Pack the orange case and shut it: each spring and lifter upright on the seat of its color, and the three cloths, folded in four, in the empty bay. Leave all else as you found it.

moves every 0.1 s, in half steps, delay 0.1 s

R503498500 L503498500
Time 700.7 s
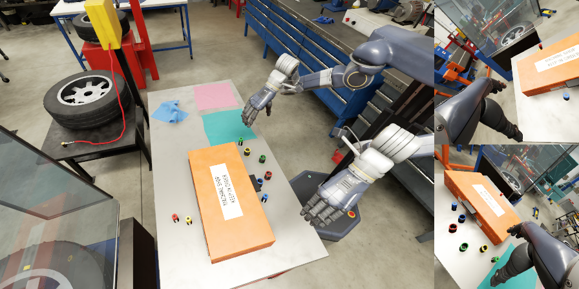C550 R545647404500600500416500446096t515488623i521606624m504606625r487607622l472604602e595648467 L572634302500600500584500554096t515512623i521394624m504394625r487393622l472396602e635638349

R503492500 L503494500
R503478500e498480499 L503480500e498480499
R503464500e500464500 L504462498e500464500
R503454500e498456499 L506452499e498454499
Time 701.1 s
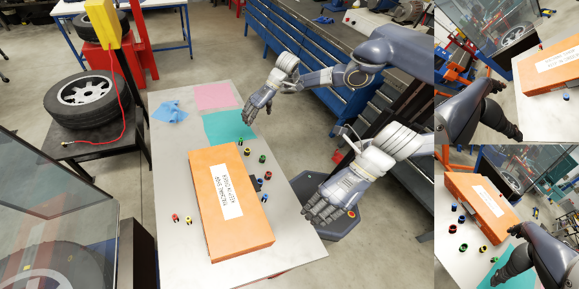C550 R545643404500600500416500446096t515488623i521606624m504606625r487607622l472604602e595646467 L572631302500600500584500554096t515512623i521394624m504394625r487393622l472396602e635636349

R506454499e497458498 L504454501e498456499
R504460498e500462497 L503460500e501462498
R503474500e506472499 L501476498e503472500
hold
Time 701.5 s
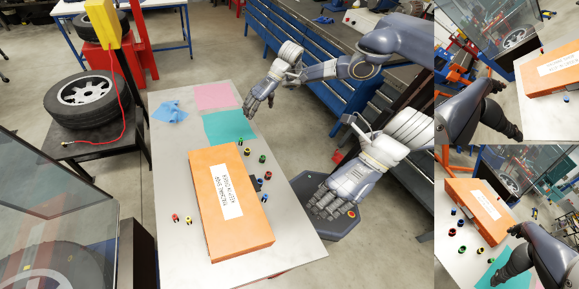C550 R545634403500600500416500446096t515488623i521606624m504606625r487607622l472604602e595637467 L572622302500600500584500554096t515512623i521394624m504394625r487393622l472396602e635627349

hold
hold
hold
hold
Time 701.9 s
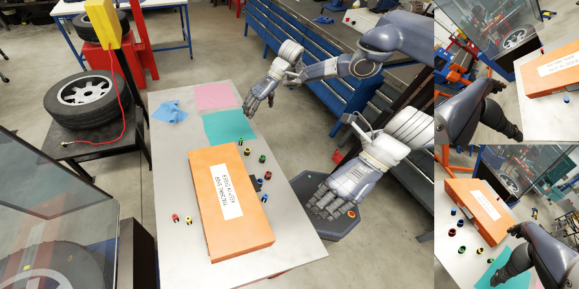C550 R545634404500600500416500446096t515488623i521606624m504606625r487607622l472604602e596636467 L572622302500600500584500554096t515512623i521394624m504394625r487393622l472396602e635626349

L506498499 B502500499
B507499495
B516497490
B525494484
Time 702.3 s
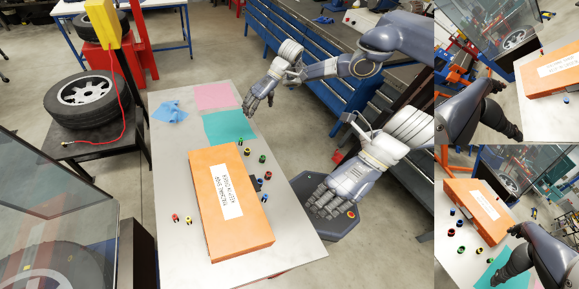C550 R544634404500600500415500447096t515488623i521606624m504606625r487607622l472604602e595635467 L570621303500600500585500553096t515512623i521394624m504394625r487393622l472396602e634626349

B533492479
B539491474
B545490471
B549489468
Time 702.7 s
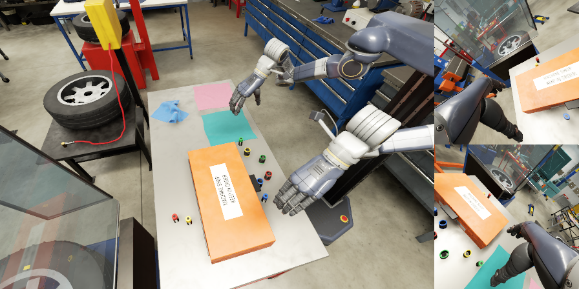C550 R529634409500600500412500453096t515488623i521606624m504606625r487607622l472604602e586635469 L548622306500600500588500547096t515512623i521394624m504394625r487393622l472396602e618626348

B552488466
B553488465
B553488465
B552488466
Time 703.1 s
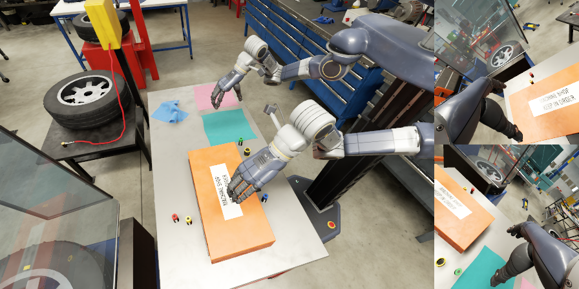C550 R509634418500600500408500462096t515488623i521606624m504606625r487607622l472604602e573635472 L517622314500600500592500538096t515512623i521394624m504394625r487393622l472396602e592626348

B549488468
B544490471
B539491475
B532493479
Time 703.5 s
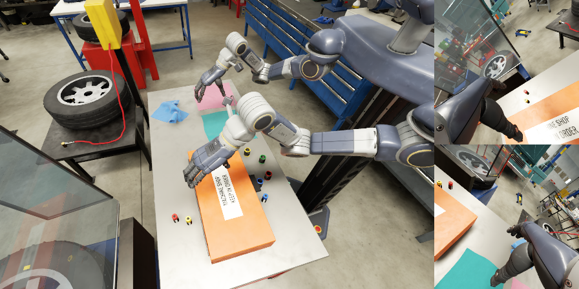C550 R492635429500600500404500471096t515488623i521606624m504606625r487607622l472604602e560636476 L490622324501600500596499529096t515512623i521394624m504394625r487393622l472396602e567626352

B524495484
B516497490
B507499496
hold
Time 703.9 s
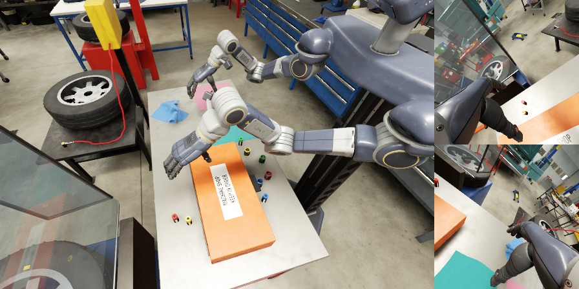C550 R484634434500600500403500475096t515488623i521606624m504606625r487607622l472604602e553636479 L478622329501600500597499525096t515512623i521394624m504394625r487393622l472396602e554626354

hold
hold
hold
hold
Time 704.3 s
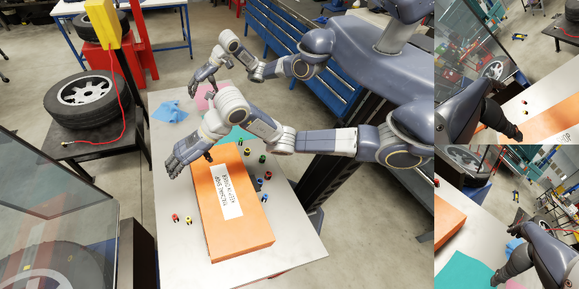C550 R486634434500600500403500475096t515488623i521606624m504606625r487607622l472604602e553635479 L479621329500600500597500525096t515512623i521394624m504394625r487393622l472396602e554626354

hold
hold
hold
hold
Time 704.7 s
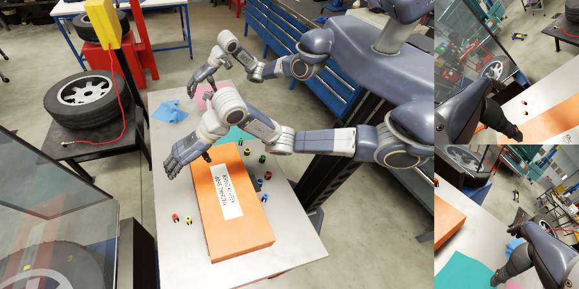C550 R485634434500600500403500475096t515488623i521606624m504606625r487607622l472604602e553635479 L479622329500600500597500525096t515512623i521394624m504394625r487393622l472396602e553626354

Li501500500r500505501
L501500498m501500500r500528499l501515506
Li502500500m502500500r501560478l505546502
Lr502560452l507564478
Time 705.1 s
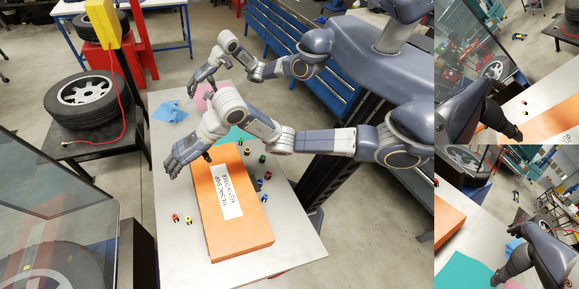C550 R485634434500600500403500475096t515488623i521606624m504606625r487607622l472604602e553635479 L479622329500600500597500525096t515512623i522395624m504394625r487411622l472404606e553626354

Lr503536447l506549454
Lr502509465l503521458
Ll500500478
Ll500498493
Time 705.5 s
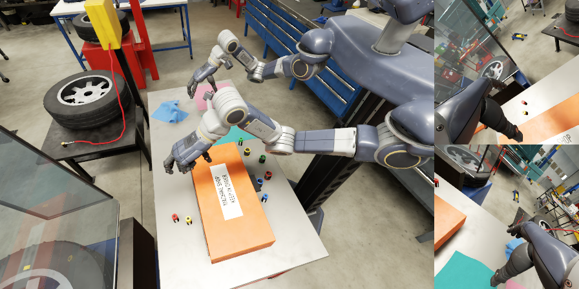C550 R485634434500600500403500475096t515488623i521606624m504606625r487607622l472604602e553635479 L479622329500600500597500525096t515512623i523394624m506394625r490460568l478462565e553626354

L500502497t500499500i501501500m500501500r500500499
L497510495
L493520489500498500500i500504501l501500498
L488528486500496500500t500497501i500502501m500503500l501500499
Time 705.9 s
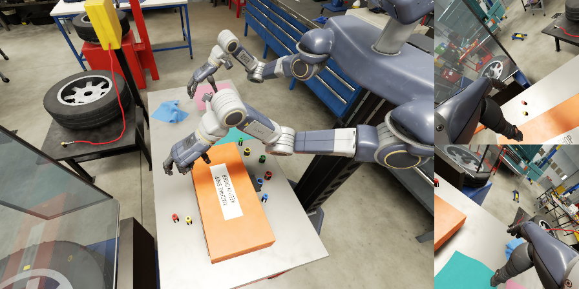C550 R485634434500600500403500475096t515488623i521606624m504606625r487607622l472604602e553635479 L478623329501600500597500525096t515511623i524396624m506395625r490460566l478461561e553626354

L484532485502496501500t500495501i500504501m500505500
L484534485502496501500i500502500m501500500
L485534483500496500500t500488502i500506501m500503500r500500499l500500499
L485534483500496500500t500498500i500501500m500502500r500500499l500500499
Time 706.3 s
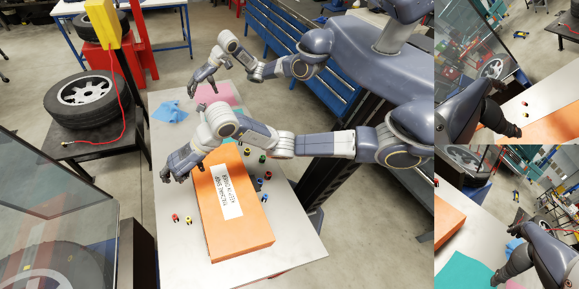C550 R485634434500600500403500475096t515488623i521606624m504606625r487607622l472604602e553635479 L474631326500600500596500528092t515506624i524400625m506397625r490460566l479461560e554629352

L484534485499496502500t500496500i500505500m500505500r500499500l500501500
L484534485499496502500m500505500r500500501l500500501
L484534485500496500500t500496500m500505500
L484534485502496501500i500503500m500505500
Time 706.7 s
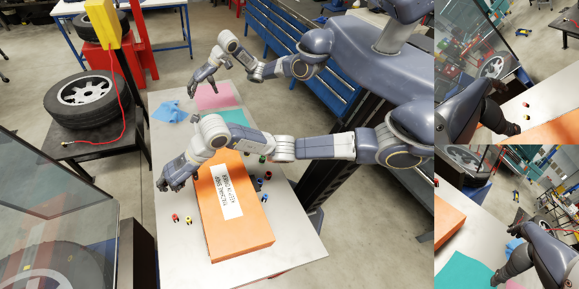C550 R485634434500600500403500475096t515488623i521606624m504606625r487607622l472604602e553635479 L470638323500600500595500531082t515501625i524405626m506403625r490460566l479461560e554632349

L484534485t500496500i500504500m500505500
L484534485500496500500i500504500m500505500
L485534483t500496500i500504500m500505500
L485534483499496502500t500498500i500500499m500501500l500500499
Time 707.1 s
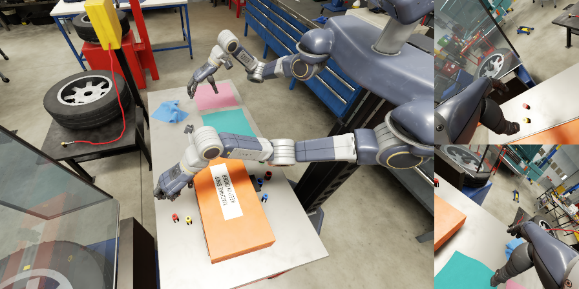C550 R485634434500600500403500475096t515488623i521606624m504606625r487607622l472604602e553635479 L465646320501600500594499534073t515497625i524409626m506409625r490460567l479461560e554633347

L484534485500496503500t500487500i500506500m500506500r500500498l500500498
L484536485500496500500t500499500i500501500m500502500r500500499l501500500
L485536486500496500500t500497500i500506500m500505500
L489536489t500501500i500501500m500501500r500500501
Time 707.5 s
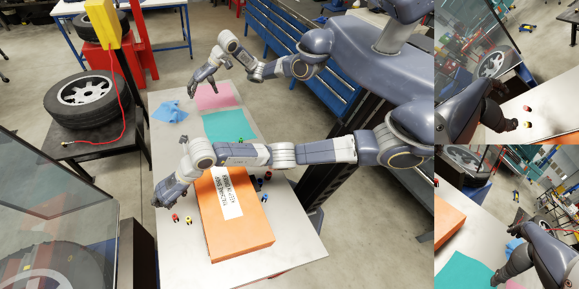C550 R485634434500600500403500475096t515488623i521606624m504606625r487607622l472604602e553635479 L461654316501600500593499536062t515490625i524413625m506413625r490460565l479461559e554634344

L490546490500496503500t500488499i500506500m500506499r500500499l500500499
L490566490499494502500t500497500i500505500m500505500r500500501l499500500e507512495
L492578491500496500500t500497500i500505500m500505500l499500500
L495572496500498500500t500501500i500501500m500501500r500500501l500500501
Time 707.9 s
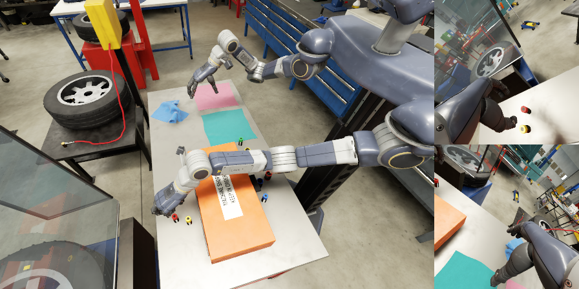C550 R485634434500600500403500475096t515488623i521606624m504606625r487607622l472604602e553635479 L458667315500600500592500539051t515485624i524419625m506418625r490460566l478461559e555637342

L500562497500496500500t501487498i500505500m500505499r500499498l501500499
L500544497t500500499i500502500m500501500r500500499l501500500
L501528498t500494499i500505500m500504500
L503512500t499505501i500501500m500501501r500500501
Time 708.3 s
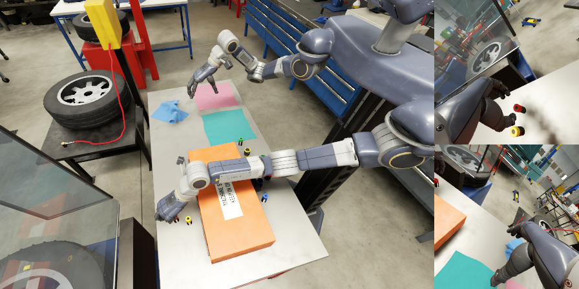C550 R485634434500600500403500475096t515488623i521606624m504606625r487607622l472604602e553635479 L457679314501600500591499541043t515480624i523422625m506422625r490460565l479461559e557640340

L503502500
Li500499500
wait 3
L504496498
hold
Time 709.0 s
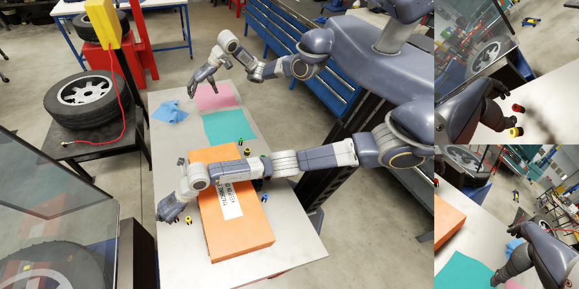C550 R485634434500600500403500475096t515488623i521606624m504606625r487607622l472604602e553635479 L457680314501600500591500541046t515484625i524423625m506423625r490460566l479461560e557640340

L504498498
hold
hold
L504508498t500499500m500501500
L504518498
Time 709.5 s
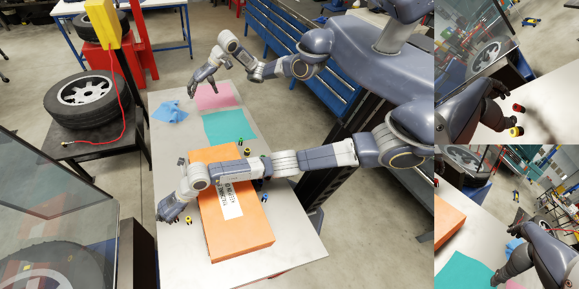C550 R485634434500600500403500475096t515488623i521606624m504606625r487607622l472604602e553635479 L457680314500600500591500541046t515484625i524423625m506423625r490460566l479461560e557640340

L503528500t501494499i500502500m500503499r500500499l500500499
L501534498t500497500i500503500m500503500r500501500l500501500
L503538500t501492499i500504500m500504499r500500499l500500499
L503534500t500500501i500502500m500501500r500500501l500500501
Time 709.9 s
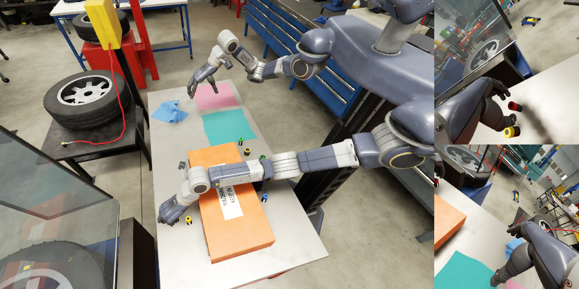C550 R485634434500600500403500475096t515488623i521606624m504606625r487607622l472604602e553635479 L457687314501600500591499541039t515480624i524425625m506426625r490460566l479461559e558642339

L503526500t500496500i500502500m500502500r500499500l500499500
L501516498t499503500i501500500m500500501r500500501
Li501500500
L504500498i500499500
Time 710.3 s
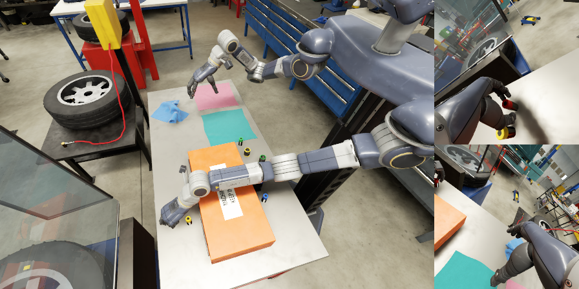C550 R485634434500600500403500475096t515488623i521606624m504606625r487607622l472604602e553635479 L457692314501600500591499541035t515478624i524427625m506427625r490460566l478461559e559643338

Lt500501500
hold
Lt500496500i500504500m500505500
Lt500495500i500505500m500506500
Li500505500m500506500
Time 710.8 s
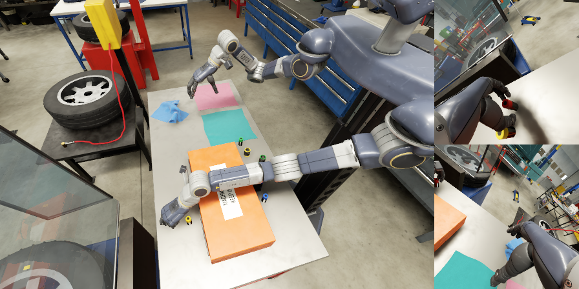C550 R485634434500600500403500475096t515488623i521606624m504606625r487607622l472604602e553635479 L457692314500600500591500541037t515479624i524427625m506428626r490460566l478460559e559643338

Lt500496500i500505500m500506500
Lt500497500i500505500m500506500
Lt500497500i500505500m500506499
Lt500496500i500505500m500506499
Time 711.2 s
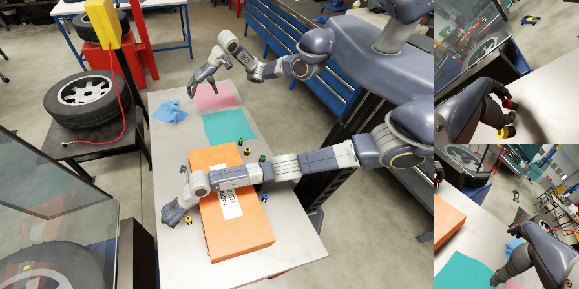C550 R485634434500600500403500475096t515488623i521606624m504606625r487607622l472604602e553635479 L457692314500600500591500541024t515474624i524434625m506436626r490460566l478460559e559643338

Lt500496500i500505500m500506500
Lt500496500i500505500
Lt500501500i500506500m500499500
Lt500493498i499503499m500503498r500500499
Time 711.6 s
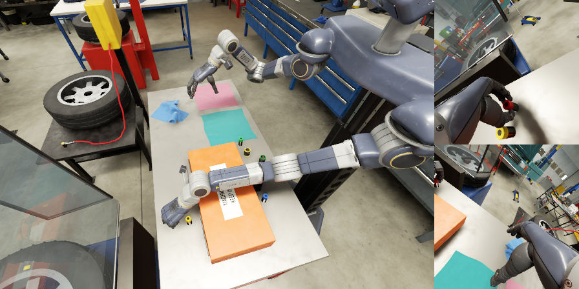C550 R485634434500600500403500475096t515488623i521606624m504606625r487607622l472604602e553635479 L457692314500600500591500541016t515471624i524439626m506441626r490460566l478460559e559643338

Lt501484495i498506497m500507496r500500497l500500498
Lt502483495l501500497
Lt502486496i499507497r500500497
Lt502486496i499508497r500500497l501499498
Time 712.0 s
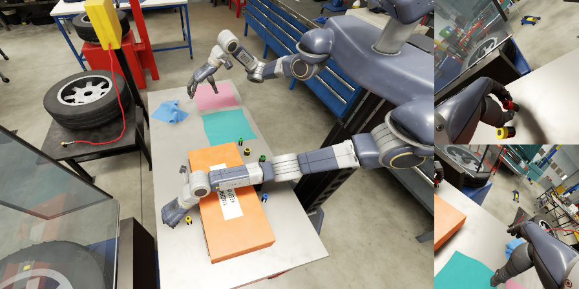C550 R485634434500600500403500475096t515488623i521606624m504606625r487607622l472604602e553635479 L458692314501600500591499541013t515469624i523439625m506442625r490460564l479460558e559643338

Lr500500497l501500498
Lr500500497l500500498
L503494500
L503482500i499508498r500500497l500500498
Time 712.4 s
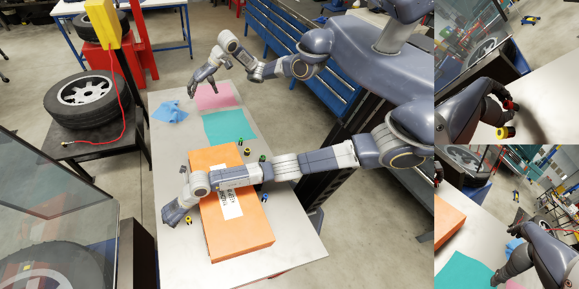C550 R485634434500600500403500475096t515488623i521606624m504606625r487607622l472604602e553635479 L458692314501600500591500541013t515469624i524439625m506442625r490460561l479460555e559643338

L503466500
L504448498
L506436499t501485496m500507497r499499498l500499498
L507430501t502483495i498510497m499508497
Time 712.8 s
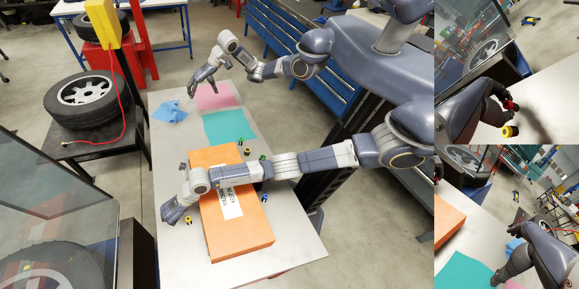C550 R485634434500600500403500475096t515488623i521606624m504606625r487607622l472604602e553635479 L458686314500600500591500541013t515469624i524439626m506442625r491460558l479460553e559642339

L507432501t502481494i497511496m499509496
L506442499t502480493r500498499l500499499e489480511
L503450500
L503462500
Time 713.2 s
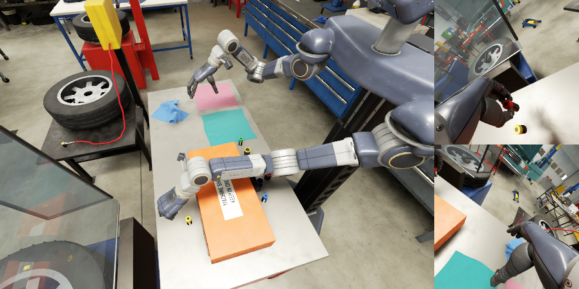C550 R485634434500600500403500475096t515488623i521606624m504606625r487607622l472604602e553635479 L458672314500600500591500541012t515468624i524439626m506443625r490459557l478459551e557639342

L504472498
L504486498
hold
L503498500
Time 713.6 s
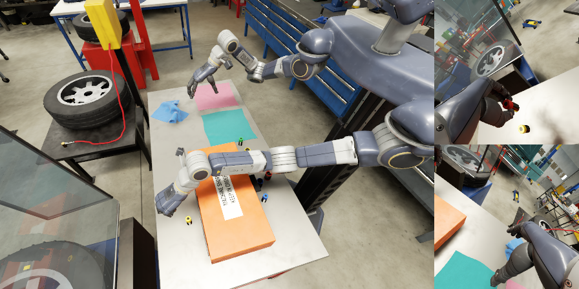C550 R485634434500600500403500475096t515488623i521606624m504606625r487607622l472604602e553635479 L459666314500600500591500541012t515468624i523439626m506443625r490458556l478458551e556637342

hold
L507496498
L525492497500504503500
L548486497500510503500
L572480495500516500500
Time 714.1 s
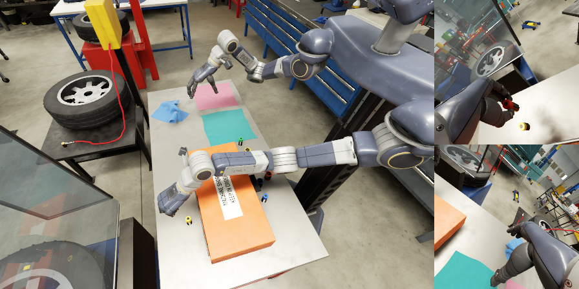C550 R485634434500600500403500475096t515488623i521606624m504606625r487607622l472604602e553635479 L462665314499600500592500539012t515468624i523439626m506443625r490458556l478458551e557639343

L589476496500520500500
L596480494500520500500
L597484492500518500500
L599492491501516498500e545536505
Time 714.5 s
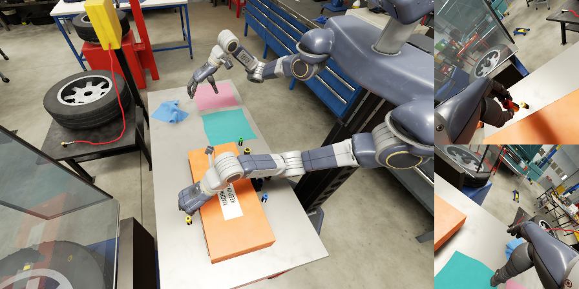C550 R485634434500600500403500475096t515488623i521606624m504606625r487607622l472604602e553635479 L480661313499600500597501526012t515468624i523439626m505443625r490458556l478458551e566648345

L599498491500514497500t501481493i498512495r500499500
L599502491500512497500
L600504489501512498500
L600504489501512498500
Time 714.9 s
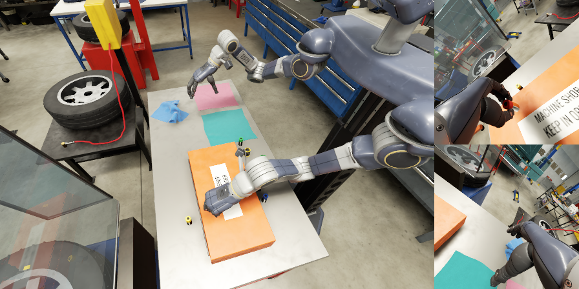C550 R485634434500600500403500475096t515488623i521606624m504606625r487607622l472604602e553635479 L501661312499600500599501516012t515468624i523439625m505443625r490457556l478458551e577657345

L600504489501512498500
L600504489501512498500
L600504489501512498500e556526480
L598504488501512498500e559524480
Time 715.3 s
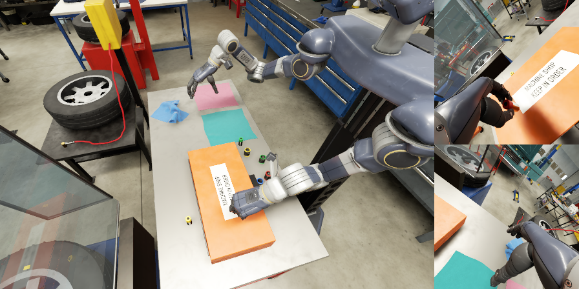C550 R485634434500600500403500475096t515488623i521606624m504606625r487607622l472604602e553635479 L523662310499600500600501507012t515468624i523439625m505443625r490457556l478458551e591665340

L598504488501512498500
L600504489501512498500
L600508489501512498500
L593518489500512497500
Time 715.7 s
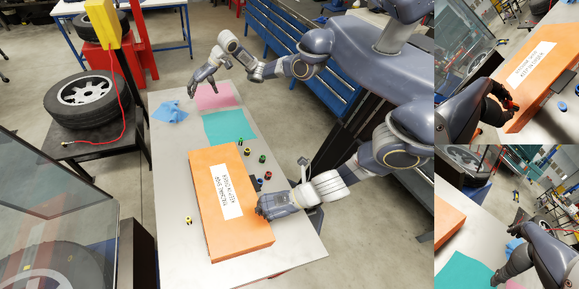C550 R485634434500600500403500475096t515488623i521606624m504606625r487607622l472604602e553635479 L543662308499600500600501498012t515468624i523439625m505443625r490457556l478458551e606670334

L585528488498512499500e650492437
L569546490500508500500e669468452
L552566495503504500500e662446477
L534574499
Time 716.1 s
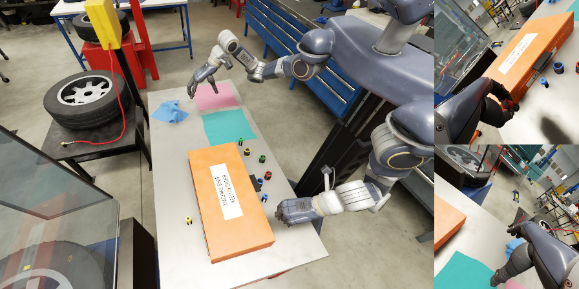C550 R485634434500600500403500475096t515488623i521606624m504606625r487607622l472604602e553636479 L560670305499600499600501490012t515468624i523439625m505443625r490457556l478458551e638668322

L520572500
L513558500
L510542497
L507526498
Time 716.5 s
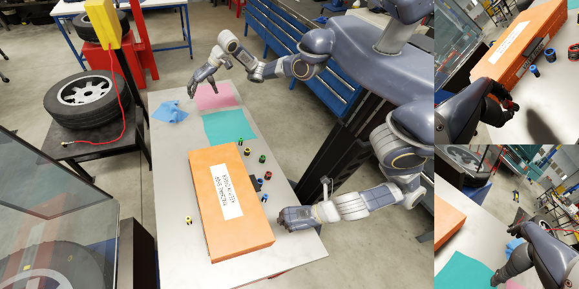C550 R485634434500600500403500475096t515488623i521606624m504606625r487607622l472604602e553635478 L564685305499600500599501490012t515468624i523439625m505443625r490457556l478458551e659657321

hold
hold
hold
Lt500481494
L502502501
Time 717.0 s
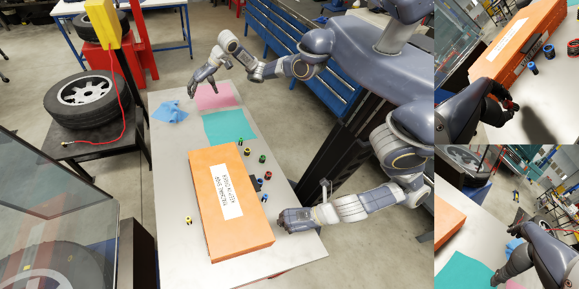C550 R485634434500600500403500475096t515488623i521606624m504606625r487607622l472604602e553635479 L564687305499600500599501490012t515468624i523439625m505443625r490457556l478458551e662655321

L502508501
L501512498
L501514498
L503516500
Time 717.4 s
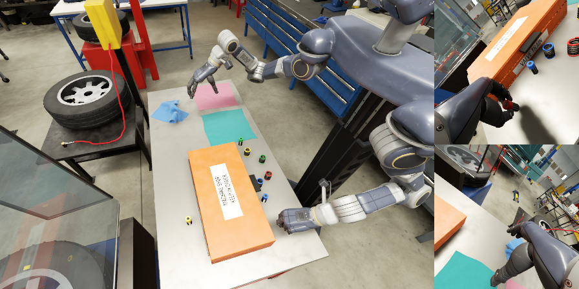C550 R485634434500600500403500475096t515488623i521606624m504606625r487607622l472604602e553635479 L564689305499600500599501490012t514469624i523440625m505443625r490457556l478458551e662655321

L503516500
L501512498
L501506498
hold
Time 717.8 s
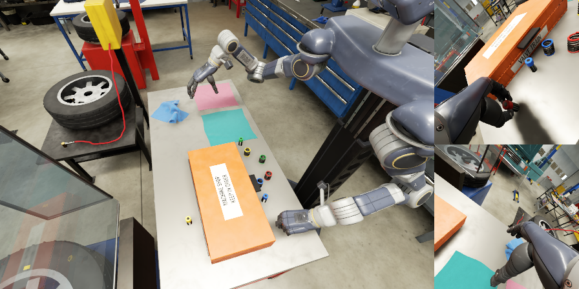C550 R485634434500600500403500475096t515488623i521606624m504606625r487607622l472604602e553635479 L564692305499600500599501490012t514469624i523440625m505443625r490457556l478458551e663654321

L503500500
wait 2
Lt501490497i499506498m500504498
Lt501500500i500501500m500501500
Lt500502500i500498500m500498500
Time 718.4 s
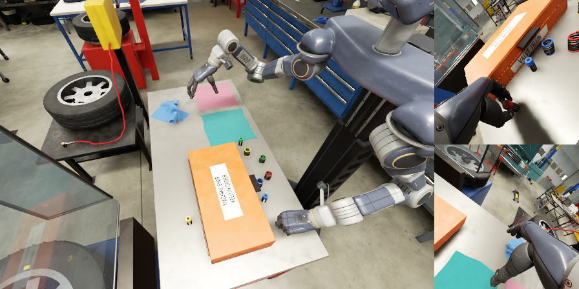C550 R485634434500600500403500475096t515488623i521606624m504606625r487607622l472604602e553635479 L564692305499600500599501490013t514469624i523439625m505443625r490457556l478458551e663654321

Lt500503500i500497500m500497500
Lt500503500i500496500m500496500
Lt500507500i500492500m500489500r500501502l500501501
Lt500509500i500490500m500486500r500502504l501503503
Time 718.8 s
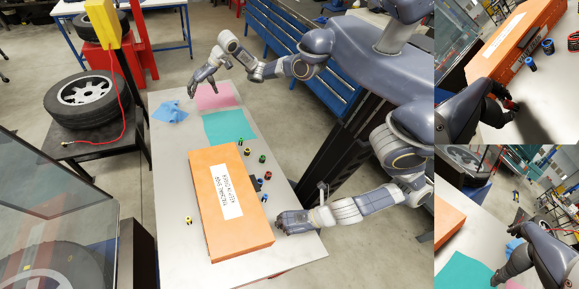C550 R485634434500600500403500475096t515488623i521606624m504606625r487607622l472604602e553635479 L564692305499600500599501490020t514472624i524436625m506439625r490457556l478458551e663654321

Lt501507500r500501503l501502505
Lm501494500r500501506l500501503
Li500498500r500501505l500500502
Lr500501505l500500502
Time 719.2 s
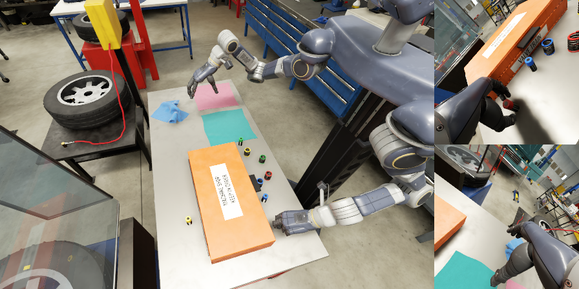C550 R485634434500600500403500475096t515488623i521606624m504606625r487607622l472604602e553635479 L564692305499600500599501490038t515480624i524426625m506426625r490459562l478461555e663654321

Lr500500502
Lr500500502
Lm500499500l500500502
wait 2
Ll501500501
hold
L502502501
Ll500500501
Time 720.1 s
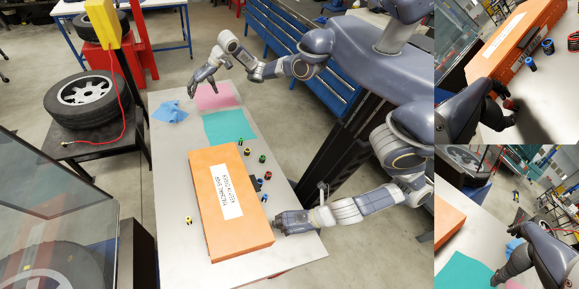C550 R485634434500600500403500475096t515488623i521606624m504606625r487607622l472604602e553635479 L564692305499600500599501490040t515481624i524426625m507425625r490460566l479461559e663654321

hold
hold
L503478500
L503452500
